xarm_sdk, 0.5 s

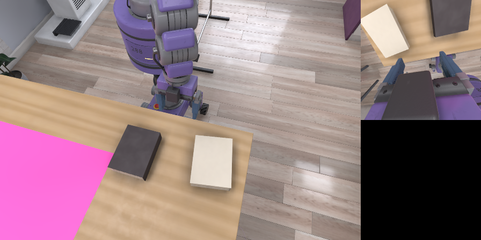R 447 309 171, 13 1 -99, 8 -100 0, 94. Base. Camera 763 486 725, -44 -25 -86, -39 92 -6
arm.set_servo_cartesian([447.4, 308.8, 171.3, 180.0, -7.8, 4.4])
arm.set_gripper_position(850)
base.move(0.0, 0.0, 0.0)

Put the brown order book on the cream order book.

arm.set_servo_cartesian([534.2, 233.5, 135.4, 180.0, -10.7, 5.6])
base.move(0.0, 0.1, 0.0)
